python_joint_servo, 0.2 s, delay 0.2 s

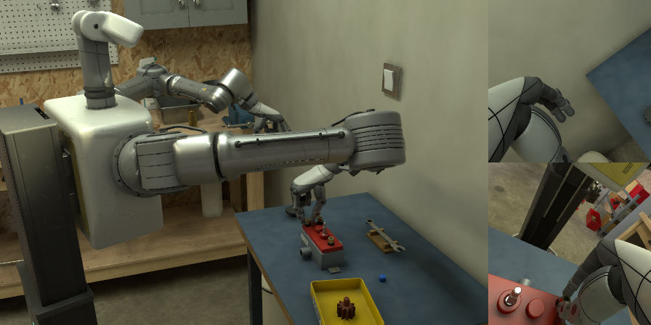R joints 85 58 -101 93 -45 74 67, 499 -171 85, 0 -1 -100, -84 55 0, 1, tips 16 38 134, 17 62 135, 7 48 68, -11 47 60. L joints 73 62 -68 130 55 -74 71, 603 128 182, 0 0 -100, -95 31 0, 69, tips 12 -8 134, 25 -93 136, 7 -93 135, -11 -43 71. Torso joints 706. Base. Camera -232 -1016 692, 50 78 -37, 83 -55 -4
right.servo_j([1.489, 1.021, -1.757, 1.615, -0.784, 1.292, 1.170])
right.gripper.move(0.001)
right.move_thumb(0.016, 0.038, 0.134)
right.move_index(0.017, 0.062, 0.135)
right.move_middle(0.007, 0.048, 0.068)
right.move_ring(-0.011, 0.047, 0.060)
left.servo_j([1.275, 1.084, -1.185, 2.271, 0.952, -1.284, 1.233])
left.gripper.move(0.069)
left.move_thumb(0.012, -0.008, 0.134)
left.move_index(0.025, -0.093, 0.136)
left.move_middle(0.007, -0.093, 0.135)
left.move_ring(-0.011, -0.043, 0.071)
torso.move(0.706)
base.move(0.000, 0.000, 0.000)

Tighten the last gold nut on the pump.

right.servo_j([1.495, 1.259, -1.846, 1.888, -0.792, 0.667, 1.866])
right.gripper.move(0.000)
right.move_thumb(0.018, 0.051, 0.129)
right.move_index(0.020, 0.047, 0.130)
left.servo_j([1.277, 1.083, -1.185, 2.270, 0.954, -1.286, 1.232])
left.move_thumb(0.011, -0.009, 0.134)
left.move_middle(0.007, -0.093, 0.136)
